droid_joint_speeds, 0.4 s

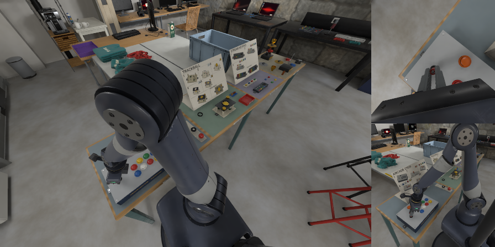R joints -40 27 114 22 22 135, 341 281 92, 14 31 -94, 91 -41 0, 12. Torso joints 510. Camera 7 115 711, 55 -33 -76, -51 -86 0

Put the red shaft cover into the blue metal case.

[0.00, 0.05, 0.01, 0.06, -0.06, -0.06, 0.92, 0.000]
